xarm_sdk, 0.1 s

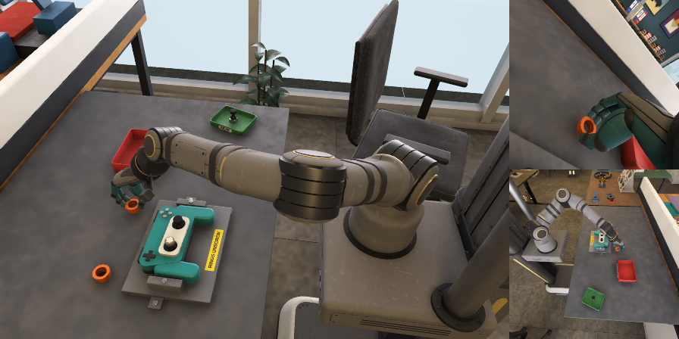R 595 2 907, -1 0 -100, 98 -19 -1, 25, tips 13 22 104, 20 60 105, 5 59 105. Base. Camera 263 524 1560, 8 -71 -70, -99 -13 1
arm.set_servo_cartesian([595.4, 1.8, 906.6, -179.6, 0.0, 79.3])
arm.set_gripper_position(266)
arm.move_thumb(12.9, 21.9, 104.2)
arm.move_index(20.0, 60.4, 105.1)
arm.move_middle(4.8, 59.0, 105.0)
base.move(0.0, 0.0, 0.0)

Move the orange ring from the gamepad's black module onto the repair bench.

arm.set_servo_cartesian([595.2, 1.9, 899.3, -179.7, 0.1, 79.1])
arm.set_gripper_position(109)
arm.move_thumb(14.7, 40.9, 98.2)
arm.move_index(18.8, 50.7, 102.9)
arm.move_middle(4.7, 50.0, 102.0)
